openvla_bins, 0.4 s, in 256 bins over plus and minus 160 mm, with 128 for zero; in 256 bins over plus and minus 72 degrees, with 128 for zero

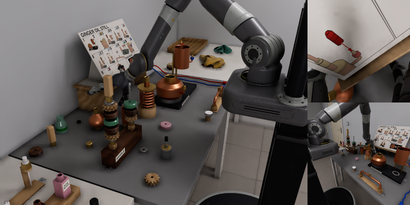R -233 -25 1407, -66 57 49, 71 29 64, 152, tips 0 -93 176, 30 124 158, 0 90 178, -30 125 157. Base. Camera 1477, 0 -90 -44

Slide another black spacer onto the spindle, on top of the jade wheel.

128 132 125 127 127 127 255 128 128 128 128 128 128 128 128 128 128 128 128 128 128 128
